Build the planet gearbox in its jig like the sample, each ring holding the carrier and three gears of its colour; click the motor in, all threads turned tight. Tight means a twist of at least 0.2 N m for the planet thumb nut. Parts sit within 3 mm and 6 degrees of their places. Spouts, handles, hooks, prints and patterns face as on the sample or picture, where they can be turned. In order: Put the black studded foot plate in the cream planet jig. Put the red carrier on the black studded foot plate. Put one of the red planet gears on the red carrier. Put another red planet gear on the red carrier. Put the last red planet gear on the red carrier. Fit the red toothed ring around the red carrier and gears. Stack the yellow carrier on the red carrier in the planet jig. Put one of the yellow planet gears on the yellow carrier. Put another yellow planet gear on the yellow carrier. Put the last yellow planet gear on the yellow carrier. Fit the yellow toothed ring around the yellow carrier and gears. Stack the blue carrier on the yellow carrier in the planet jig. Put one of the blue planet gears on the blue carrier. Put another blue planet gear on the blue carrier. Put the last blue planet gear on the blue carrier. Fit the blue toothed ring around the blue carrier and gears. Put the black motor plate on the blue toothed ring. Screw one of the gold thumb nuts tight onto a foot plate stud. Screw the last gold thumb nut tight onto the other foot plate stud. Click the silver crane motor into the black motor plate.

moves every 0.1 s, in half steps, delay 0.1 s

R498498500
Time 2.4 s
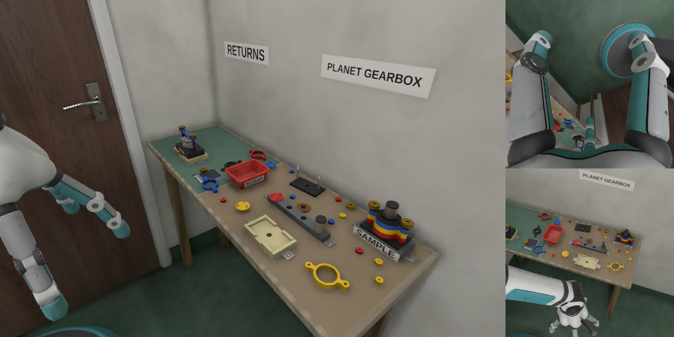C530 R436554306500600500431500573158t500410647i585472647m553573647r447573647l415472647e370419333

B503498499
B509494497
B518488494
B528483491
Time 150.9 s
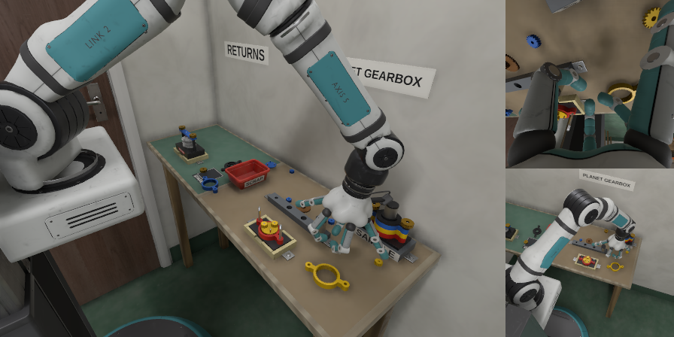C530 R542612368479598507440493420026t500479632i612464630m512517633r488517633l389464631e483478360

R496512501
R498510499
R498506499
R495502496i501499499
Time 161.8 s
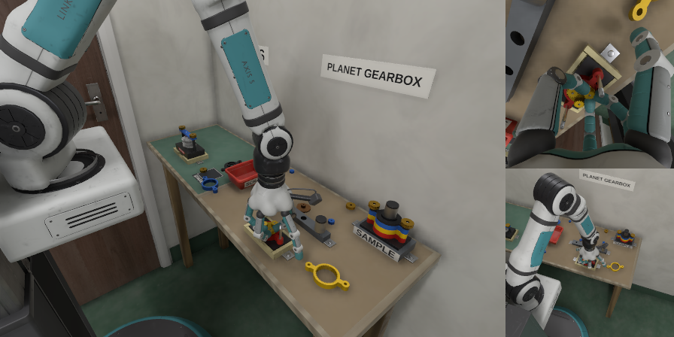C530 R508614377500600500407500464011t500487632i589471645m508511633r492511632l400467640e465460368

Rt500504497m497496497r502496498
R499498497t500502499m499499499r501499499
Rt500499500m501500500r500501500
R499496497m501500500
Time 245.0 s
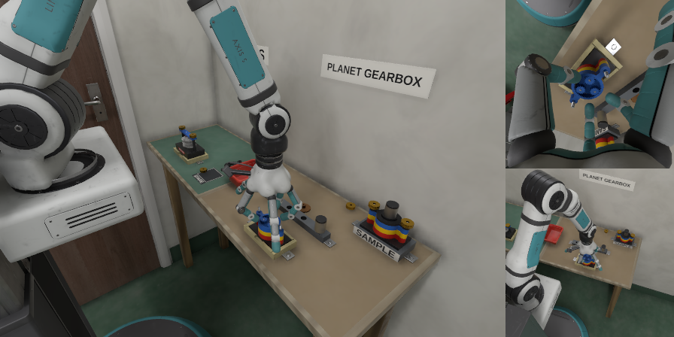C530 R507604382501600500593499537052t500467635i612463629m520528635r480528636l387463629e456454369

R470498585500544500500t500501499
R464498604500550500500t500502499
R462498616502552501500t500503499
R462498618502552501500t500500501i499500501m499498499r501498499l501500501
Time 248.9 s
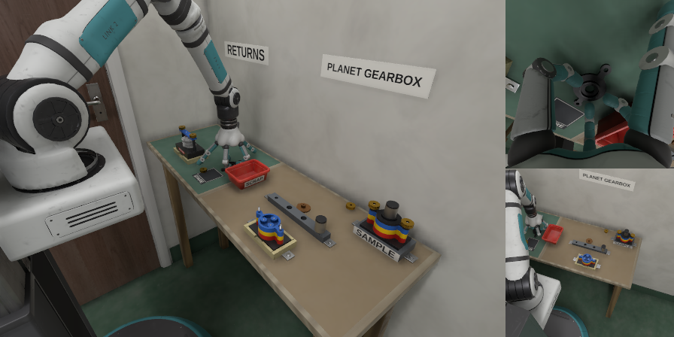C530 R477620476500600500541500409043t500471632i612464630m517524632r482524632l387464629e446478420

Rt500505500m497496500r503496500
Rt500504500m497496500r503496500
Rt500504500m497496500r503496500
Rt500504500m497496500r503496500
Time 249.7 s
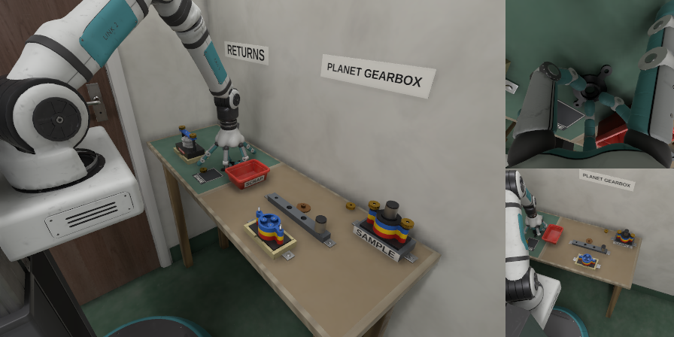C530 R477621476500600500541500409030t500478633i611464631m514519633r486519632l387464629e446478420

Rt500504498i498501502l505501504
R499490497i497501502m497496498r503496498l506502505
R499478496t500505497i496501503l506502505
R503454490500496500500t500506496i496501503m497495497r503496497l506502505
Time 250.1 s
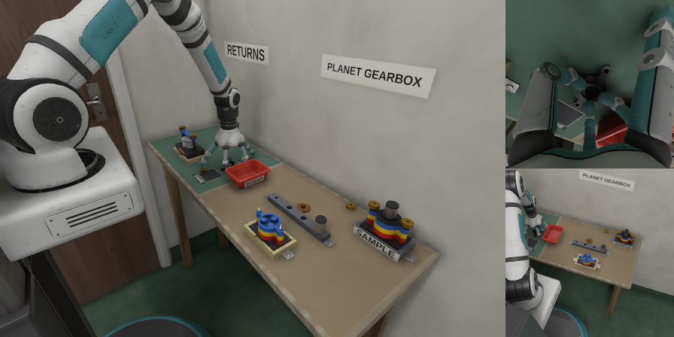C530 R476620476500600500541500409029t500478633i606465635m513518633r486519633l395466636e446478420

R506434481500492500500i494502504r504495497l505502504
R513420460500480500500t500507496i494502504m496495496r504495496l503501502
R519418435500468500500i494502504l501500500
R528432408500460500500i494502504l500501500
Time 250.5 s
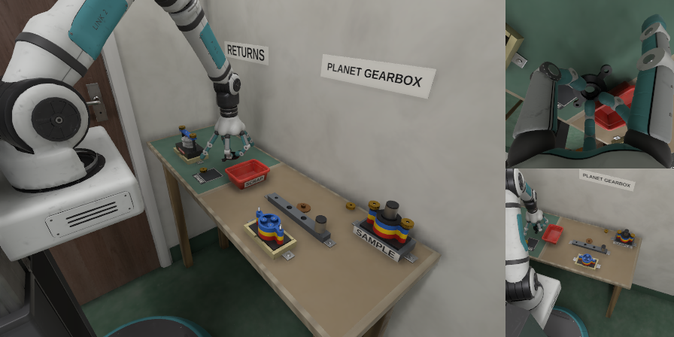C530 R479606470500600500551500414029t500478633i600467639m514518633r487519633l401467640e444469413

R533452391500456500500i494502504l503501502
R538476382500454500500t500507495i495502503l505502503
R539490380500452500500
R537498380498452499500
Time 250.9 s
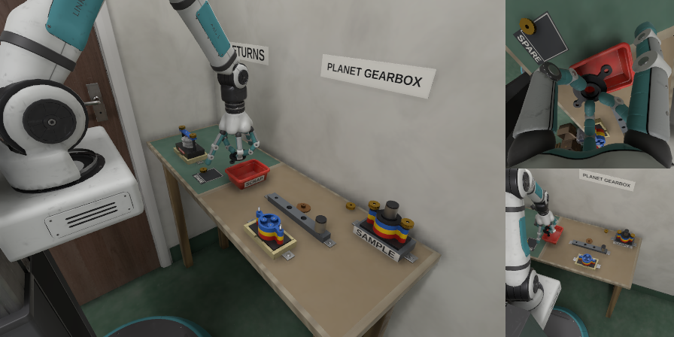C530 R486598447500600501576500435029t500478633i594469643m514518633r487519633l404469642e443458398

R538498378498452499500i498501501l503501501
R538498378498452499500
R538498378500452500500l503501501
R537498380500452500500i498500500l504501502
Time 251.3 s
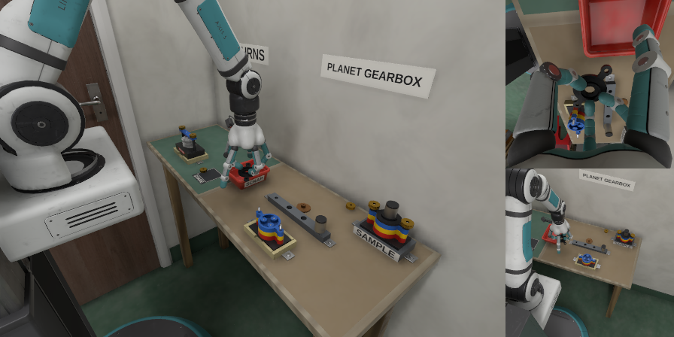C530 R493597425500600501592500461029t500478633i592470644m513518633r487519633l407470643e446453385

R537498380498452499500
R539500380498450499500i498500501
R538500384498452499500
R533500399498456499500
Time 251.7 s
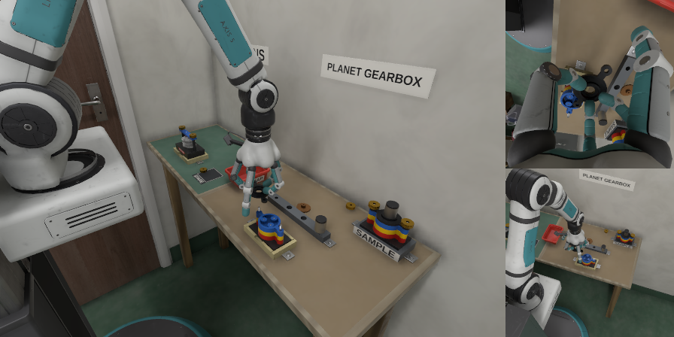C530 R501597399500600501600500496029t500478633i590470645m513518633r487519633l411471645e449451374

R524502419498462499500
R515508446498472499500
R509514471498484499500
R504510489
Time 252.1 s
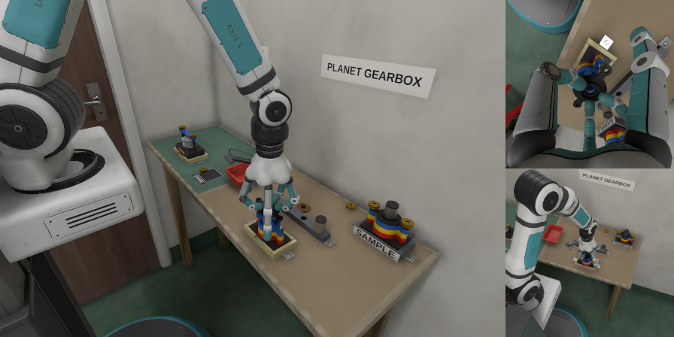C530 R507599381500600501597500525029t500478633i589471645m513518633r487519633l411471645e452451367

hold
hold
hold
hold
hold
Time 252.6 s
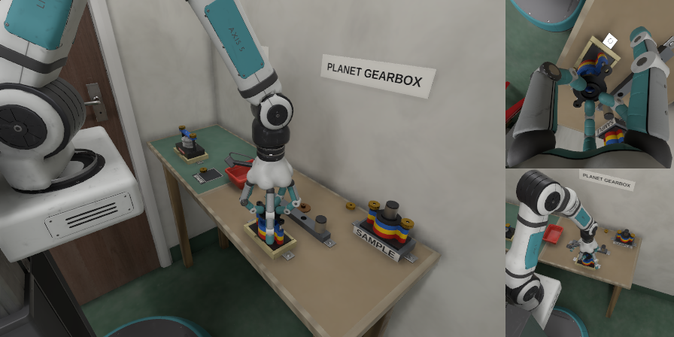C530 R507600381500600500597500526029t500478633i589471645m513518633r487519633l411471645e453452367

R498500499
hold
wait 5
R498500499500498500500
R498506499
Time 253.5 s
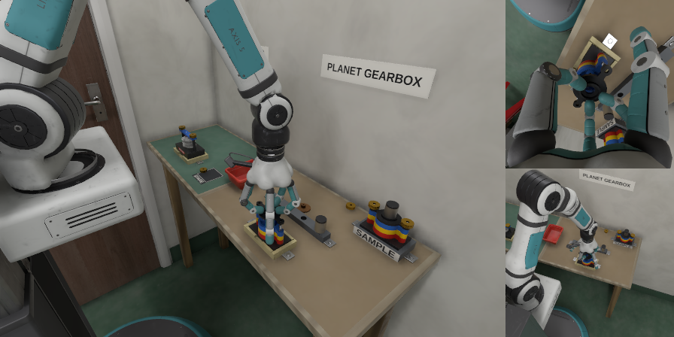C530 R507600381500600500597500526029t500478633i589471645m513518633r487519633l411471645e453452367

R499510497501498498500
R499510497
R497508497502498501500
R498510499
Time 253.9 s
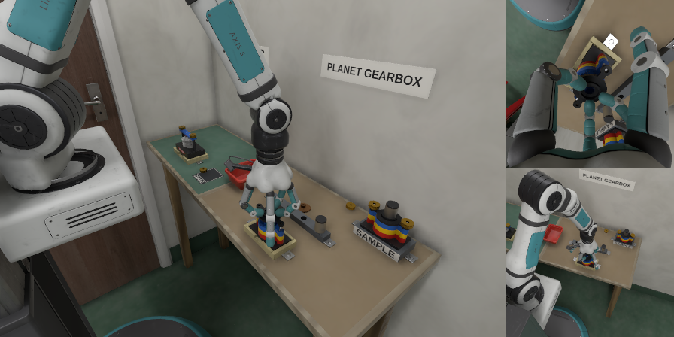C530 R507602381500600500596500527029t500478633i589471645m513518633r487519633l411471645e455453368

R498510499500500500500
R498510499
R499508497
R499510497t500506496m497495497
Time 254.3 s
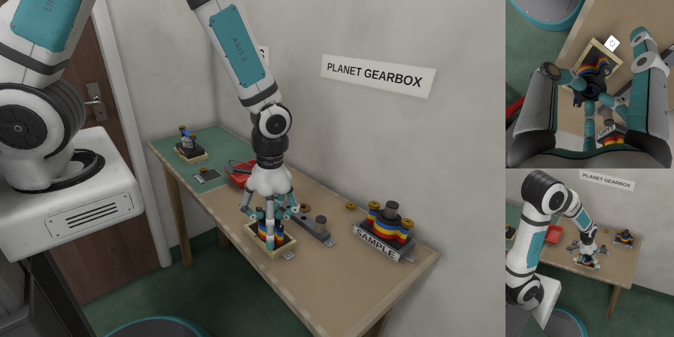C530 R507605381500600500596500528029t500478633i589471645m513519633r486519633l411471645e457454368

R499508497t500505497m497496497r503496497
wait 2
Rt500504498m498497498r503497498
R500498500t500501499m499499499r501499499
R500496500t500499500m500501500r500501500
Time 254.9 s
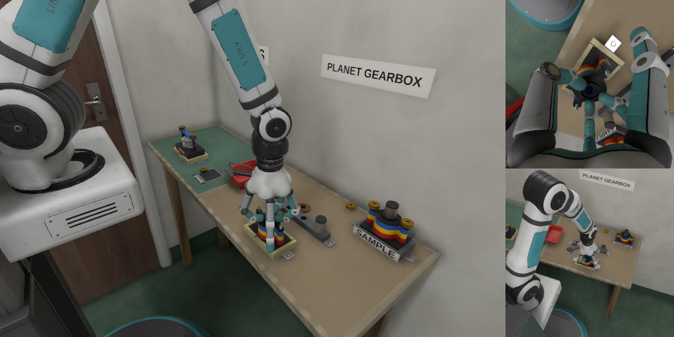C530 R507606381500600500596500528029t500478633i589471645m513518633r486519633l411471645e458455368

Rr499501500
Rt500499500m501501500
R499498497t500496500i508498496m502503500r498503500l492497496
Rt500494500i513496492m504504500r497505500l487496492
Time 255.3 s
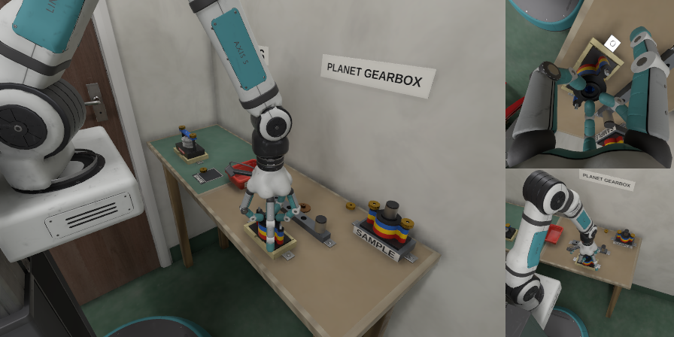C530 R507606381500600500596500528031t500477633i589471645m514519633r486519633l411471645e458455368

Ri516495489m503504500r497504500l487496492
Ri515495489l487496491
R498494499t500501500i511497492m499500500r500499500l488496491
R498486499t500501500i507498494m499499500r501499500l491497493
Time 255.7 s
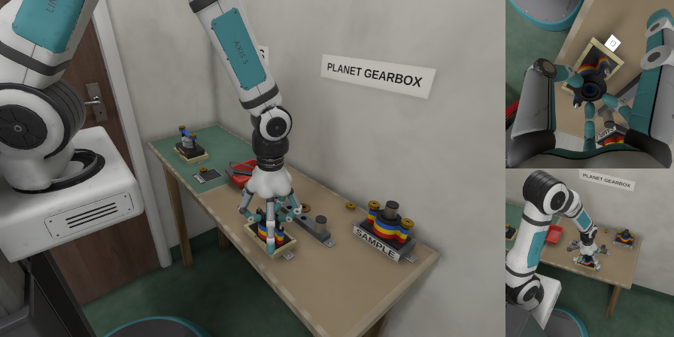C530 R507606381500600500596500528042t500471633i607465634m517523633r483523633l395466636e458455368

R500472500500498500500i504499497l494498495
R506450502500494500500
R517438507501482503500i504499496
R531440514503466505500i503499497
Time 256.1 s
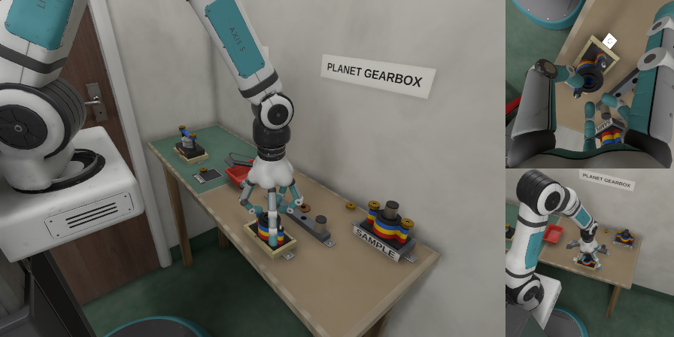C530 R508598381500600500595500531039t500472633i611464631m516522633r484522633l388463630e453452367

R550456522504452508500
R567476532503440509500
R578492538505432510500
R581498541508430509500
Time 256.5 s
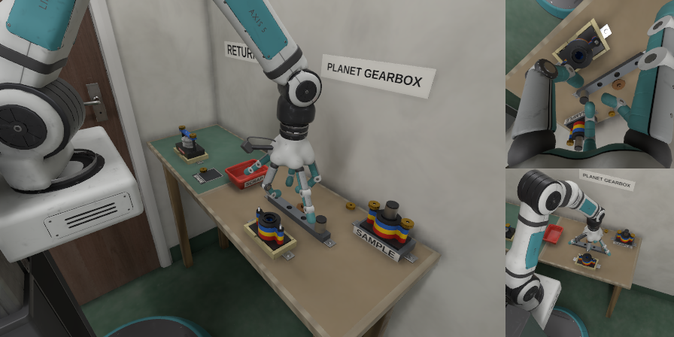C530 R520590387494600501576504564039t500472633i611464631m516522633r484522633l387463629e454453368

R583500542510430509500
R583500542510430508500
R581502541512432508500
R577508540514432509500
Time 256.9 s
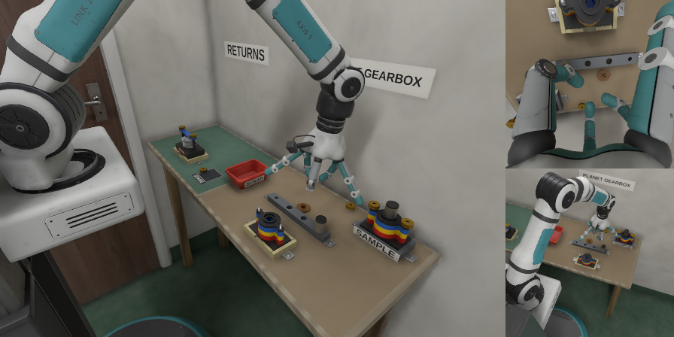C530 R538590396485599502534503594039t500472633i611464631m516522633r484522633l387463629e468464373

R567524532513438506500
R553544526511448504500
R532560517510464503500
R517570507506480502500
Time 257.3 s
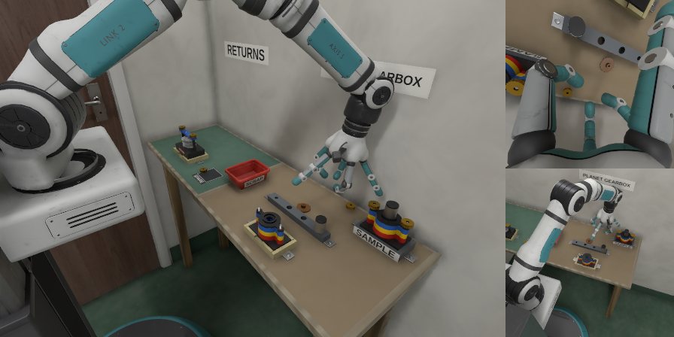C530 R551597403478598503492495600039t500472633i611464631m516522633r484522633l387463629e481479377

R506562502
R500540500
R498518499501500498500
hold
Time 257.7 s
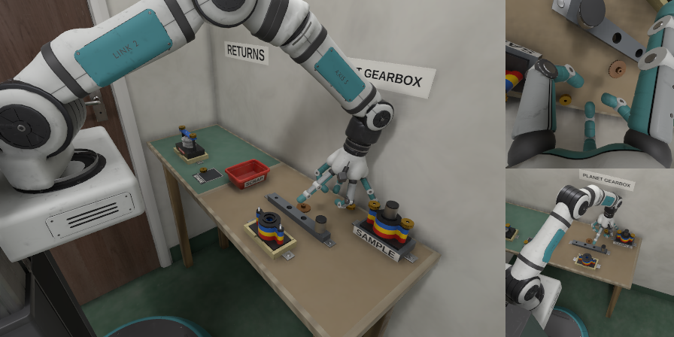C530 R552609404477597503486493599039t500472633i611464631m516522633r484522633l387463629e486488379

R499500497
hold
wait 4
R493498508
R486500518
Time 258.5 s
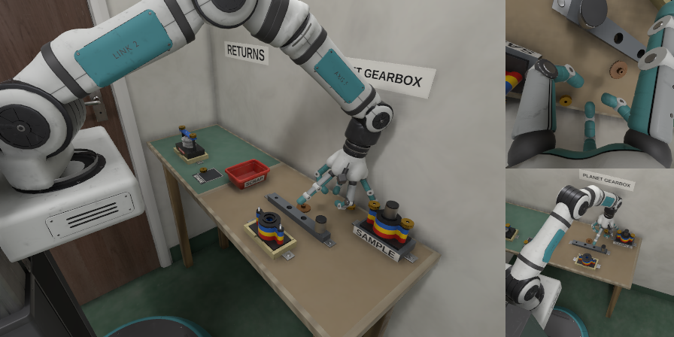C530 R552609404478597503486493599039t500472633i611464631m516522633r484522633l387463629e487488379

R474508536
R466516546
R470516541
R479514527
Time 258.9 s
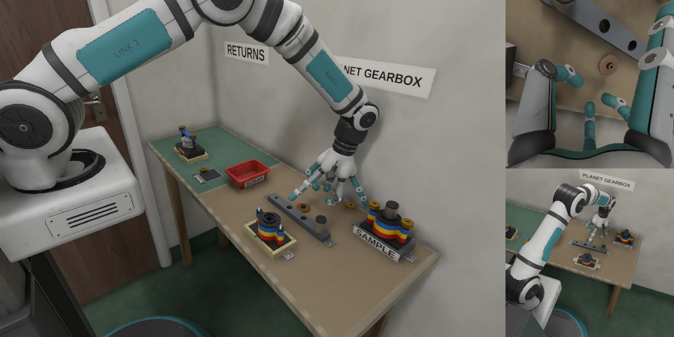C530 R548611411478597503486493599039t500472633i611464631m516522633r484522633l387463629e485488382

R490512511
R497512503
R501508498
R499506497
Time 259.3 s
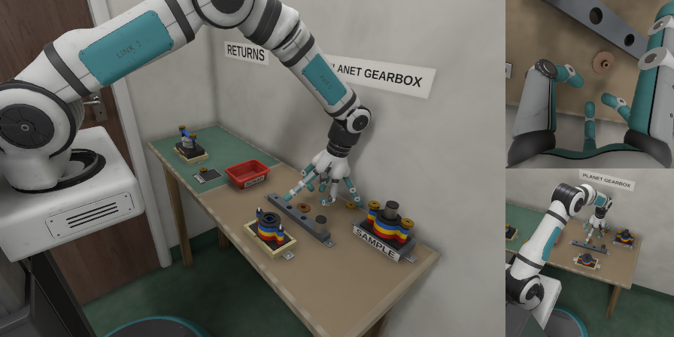C530 R545615415478597503486494599039t500472633i611464631m516522633r484522633l387463629e485489384

R496502499
R492500499
R484498497
R476498496
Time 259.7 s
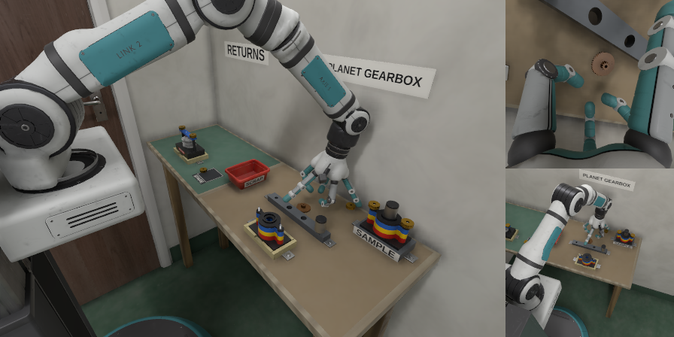C530 R544616414478597503486493599039t500472633i611464631m516522633r484522633l387463629e485489385

R472498497
R469498498l499500499
R471498499l500500499
R473498498l500500499
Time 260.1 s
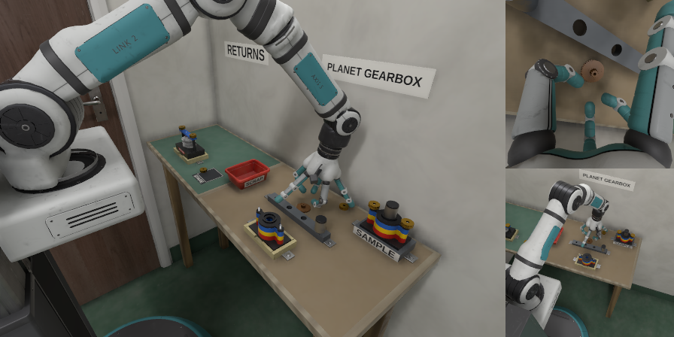C530 R538616414478597503486493599039t500472633i611464631m516522633r484522633l387463629e483485385

R482498498l501500500
R488498498l499500500
R490496499l501500501
R488494498l500500501
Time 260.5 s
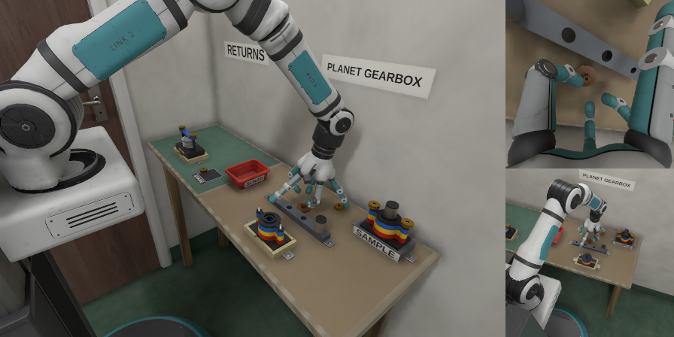C530 R535616414478597503486493599039t500472633i611464631m516522633r484522633l386463628e481483385

R490488499
R494486498
R499488497
hold
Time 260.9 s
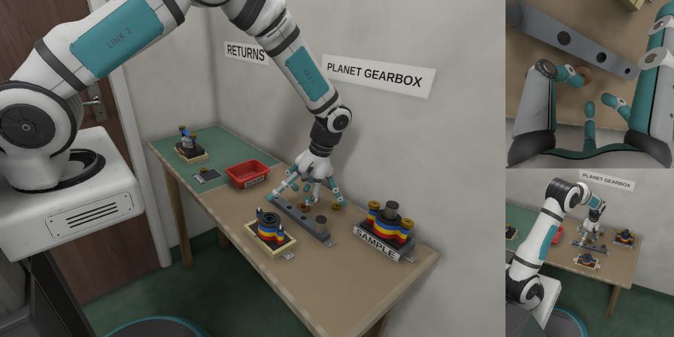C530 R533614414478597503486493599039t500472633i611464631m516522633r484522633l388464630e480481385

hold
hold
R498490499
R498480499
R498474499
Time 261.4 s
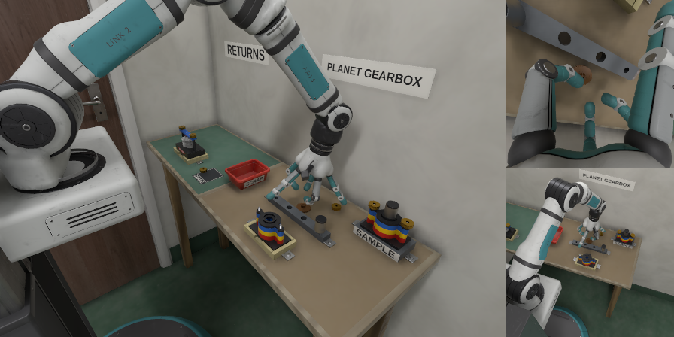C530 R534612414478597503486493599039t500472633i611464631m516522633r484522633l388464630e480480384

R499476497
R499484497
hold
hold
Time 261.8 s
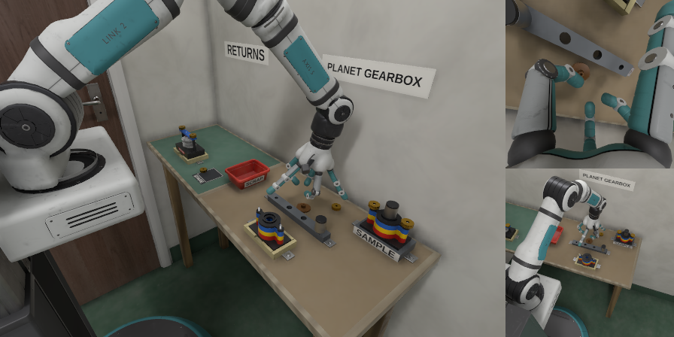C530 R533608414478597503486493599039t500472633i611464631m516522633r484522633l388464630e478478384

hold
Rt500498502i501500499m502502502r498502502l500500499
Rt500485511i495502505m509513511r491512511l506502505
Rt500465516i485505511m523531517r477531517l515505511
Rt500450512i478507514m532543512r469543512l521507513
Rt500458504i481506510m528538503r472538503l517506509
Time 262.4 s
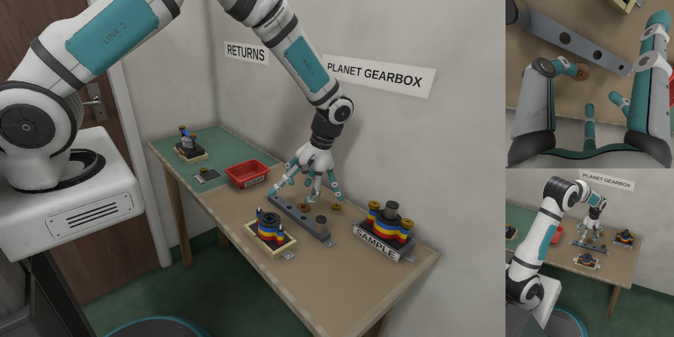C530 R533608414478597503486493599070t500457644i605466636m525535644r475535644l397467638e478478384

Rt500471497
Rt500486497l503501500
hold
hold
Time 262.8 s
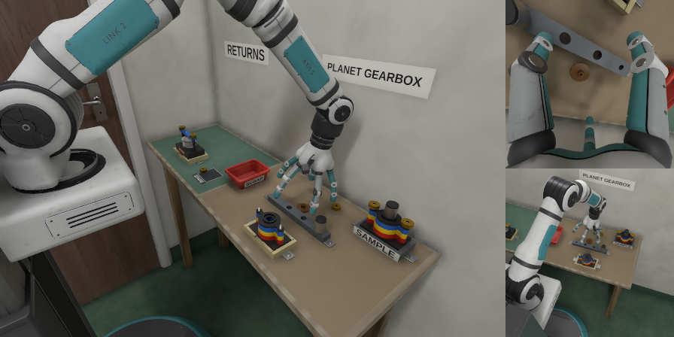C530 R533608414478597503486493599158t500411647i585473647m552572647r448572647l415473647e478478384

R501498498t500508500i497501500m498498500r502498500l503501500
Rt500512500i493502500m496495500r504495500l507502500
R503500499501500498500t500512500i491503500m494493500r506493500l509503500
R505500497t500509499i490503499m494492499r506492499l510503499
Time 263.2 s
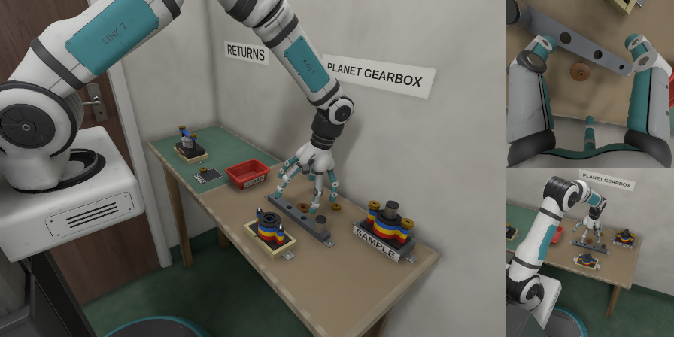C530 R534608414478597503486493599154t500417647i582474647m551570647r449570647l418474647e478478384

R508498496501498498500t500506500i490503500m494492499r506492499l510503499
R509498497499498496500t500504500i490503500m495492499r506492499l510503499
R511498497t500504500i490503500m494492500r506492500l510503500
R511498497t500505500i489503500m494491500r506491500l510503500
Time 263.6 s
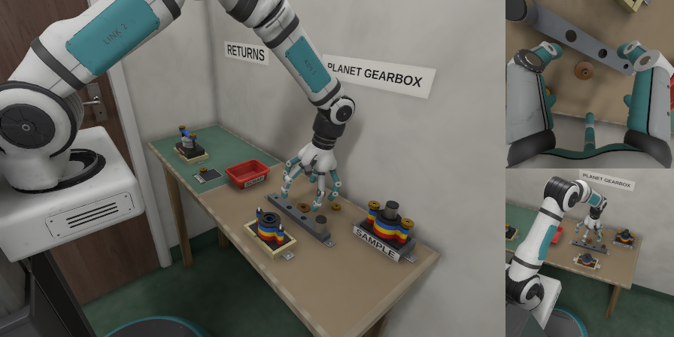C530 R536609414480598503485494599128t500427647i568478647m542558647r458558646l432478646e478478384

R512498495501500498500t500506500i489503500m493491500r506491500l510503500
R512498495499498496500t500507500i489504500m493491500r507491500l511503500
R510498495499498496500t500508500i489504500m493491500r507491500l511504500
R509498497t500508500i489504500m493490500r507490500l511504500
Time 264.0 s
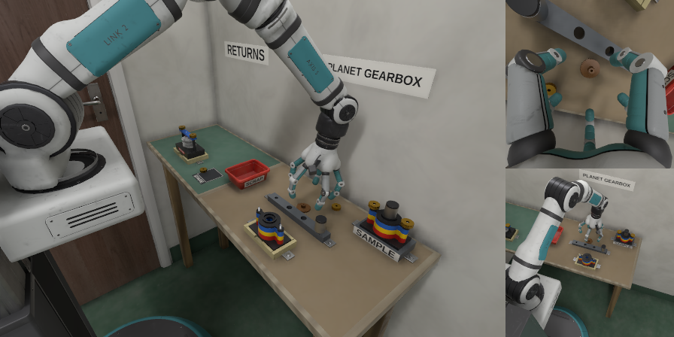C530 R539608413482598503484495599106t500435647i555482647m534548647r466548647l444482646e479479383

R509498497501500496500t500508500i489504500m493490500r507490500l511504500
R510498495t500508500i489504500m493490500r507490500l511504500
R510498495499498496500t500509500i488504500m493490500r507490500l511503500
R512498495t500510500i488503500m493490500r507490500l512503500
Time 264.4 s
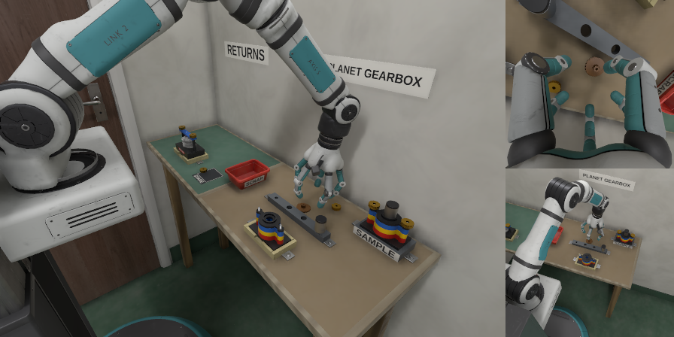C530 R541608412484599503484494599081t500445647i542487647m526536647r474536647l457486647e479479383

R511498497499498496500t500511500i488503500m493490500r507490500l511503500
R511498497t500511500i489503500m493490500r507490500l511504500
R509498497t500511500i495502500m497495500r503496500l505502500
R510498495501500498500t500511500i496502500m497496500r503496500l505502500
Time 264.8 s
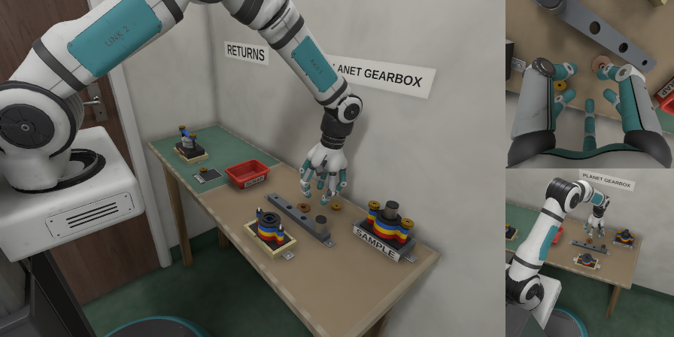C530 R544608412486599502482495598053t500458647i529490647m518525647r482525647l470490647e480480383

R510498495499500496500t500511500l503501500
R511498497499498496500t500502499i496501499m497496499r503496499l504501499
R511498497499498496500t500504498i491503497m495492497r506492497l509503497
R511498497t500503500i499500500m500500499r500499500l501500500
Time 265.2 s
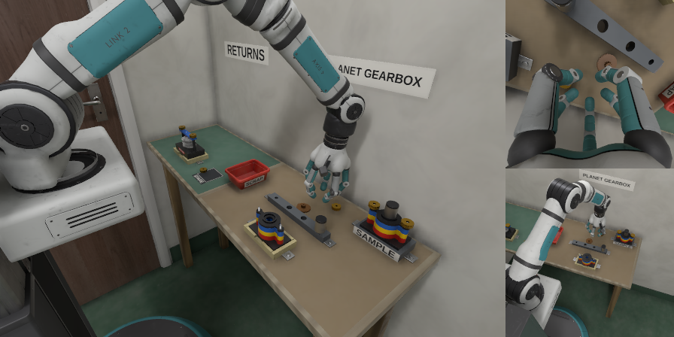C530 R546608412489599502481496598041t500468646i526492647m516522646r484522646l474491646e480480383

R509498497501500498500t500502500i499500499m499499499r501499499l501500499
R509498497501498496500t500505499i495502498m497496498r503496498l505502498
R510498495499498496500t500501500i503499501m502502501r498503501l497499501
R510498495i501500500m500501500r500501500l500500501
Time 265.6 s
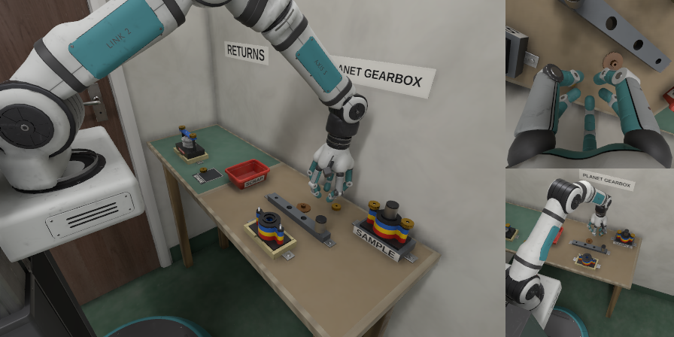C530 R549608411491600502480496598032t500472645i521493645m513518645r487518645l479493645e481481383

R511498497499500497500t500500501i505498502m503505502r497505502l495498502
R511498497499500496500t500500501l497499501
R509498497r498502501
R510498495501498496500
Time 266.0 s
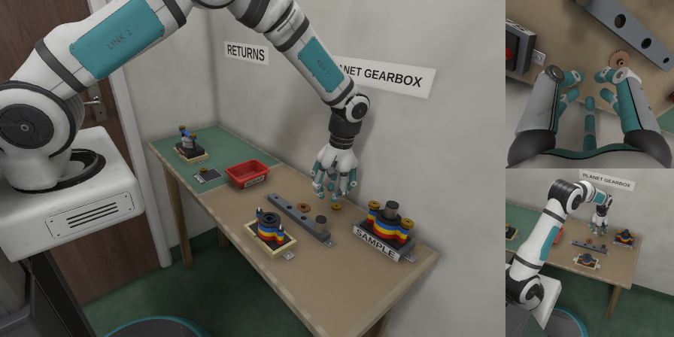C530 R552608410493600501480498598038t500472647i525492646m516522646r485522646l475492646e481482382

R512500495
R509500497499498497500
R509498497499498497500
R511496497499500496500
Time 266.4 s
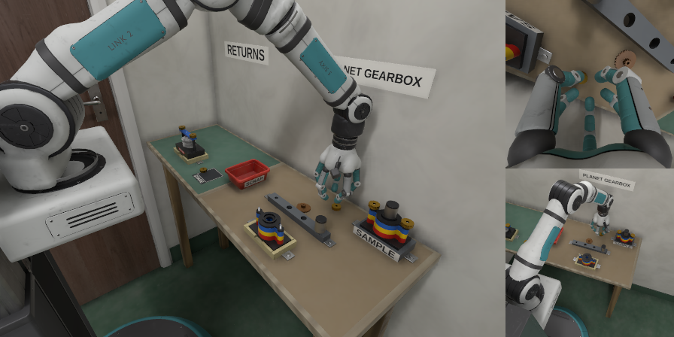C530 R554609410495600501479498598039t500472647i526492647m516522646r484522647l474491647e482483382

R512498495499500496500
R510498495
R509498497501498496500
R509498497
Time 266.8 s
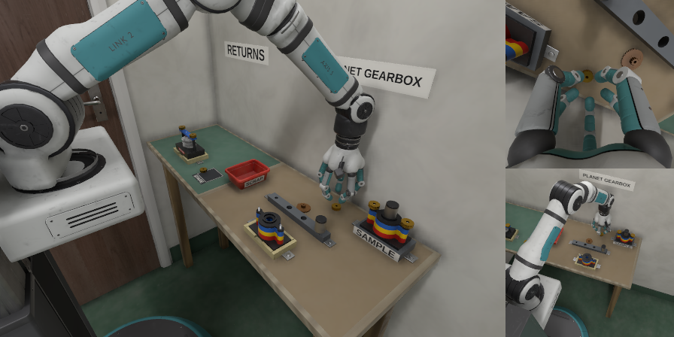C530 R557608409497600500478499598039t500472647i526491647m516522646r484522647l474491647e482483382

R508498496499500497500
R508500496499500497500
R504506499
R503510499
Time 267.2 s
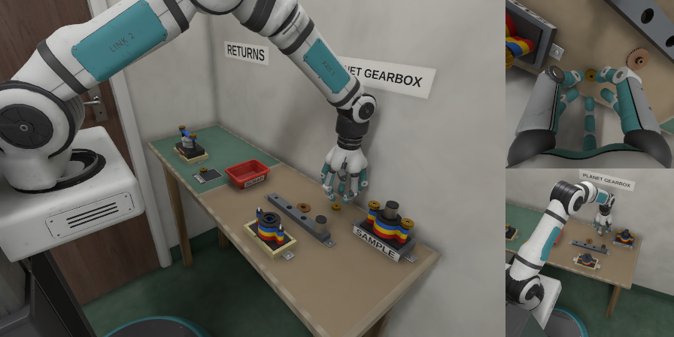C530 R559609409499600500478500598039t500472647i526491647m516522646r484522647l474491647e483484382

R499508497
R499502497
hold
R498498499
hold
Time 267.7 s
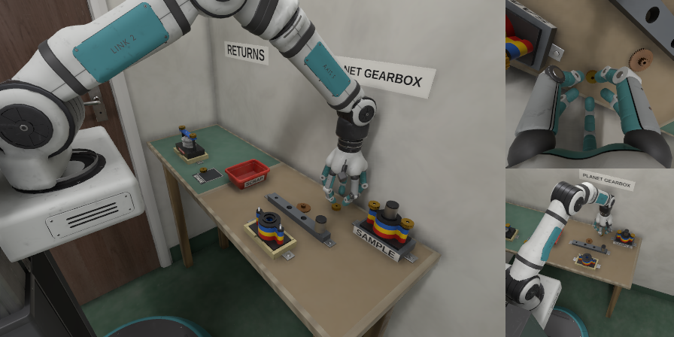C530 R559610409499600500478500598039t500472647i526491647m516522646r484522647l474491647e484485382

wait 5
R498500499
R496508499
R492518498
R492528498
R494532498
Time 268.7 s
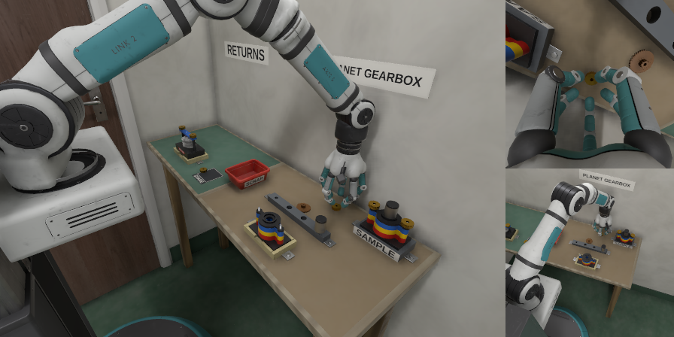C530 R558613409499600500478500598039t500472647i526491647m516522646r484522647l474491647e484486382

R494528498501500498500
R496516499t500502500i498501500m499499500r501499500l501501500
R499508497t500505500i495502500m498496500r503496500l505502500
R499504497t500505500
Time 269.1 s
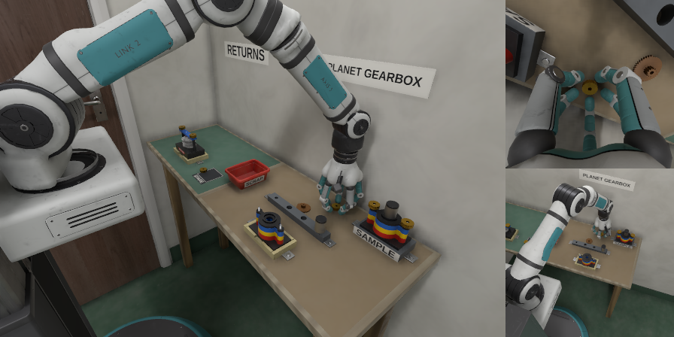C530 R558618409500600500478500598039t500472647i526492647m516522646r484522647l474491647e485488383

R499502497t500505500i495502500m497496500r503496500l505501500
Rt500505500i495501500m497496500r503496500l505501500
Rm497496500l504501500
Rt500503498i495501498m497497498r503496498l505502498
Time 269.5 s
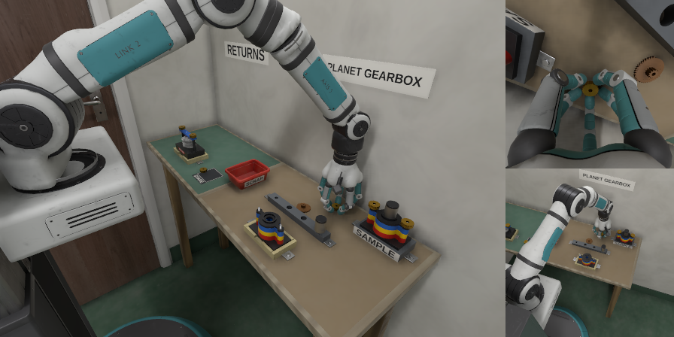C530 R558619409500600500478500598029t500478647i521494647m513518647r487518647l479493647e485489383

Rt500506497i491503496m495493496r505493496l508503496
Rt500508495i488504493m493491493r507490493l511504493
R498500499m494491495
Rt500507497l510503495
R498498499t500506497r507491495
